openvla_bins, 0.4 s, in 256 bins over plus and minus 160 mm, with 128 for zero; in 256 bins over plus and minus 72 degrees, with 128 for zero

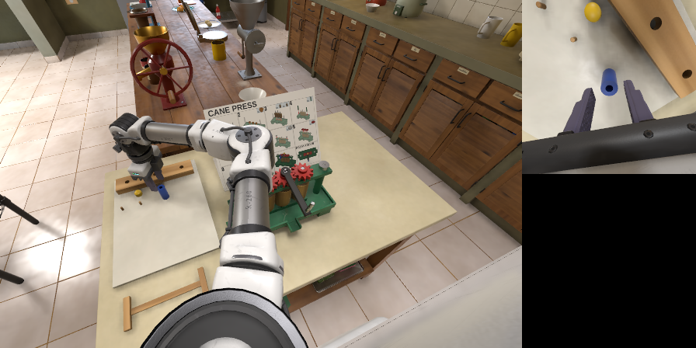R -353 28 764, -1 66 75, 11 -75 65, 40. Base. Head -22 49. Camera 685, 0 -66 -75

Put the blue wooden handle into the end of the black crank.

132 140 140 128 128 128 94 128 128 128 128 128
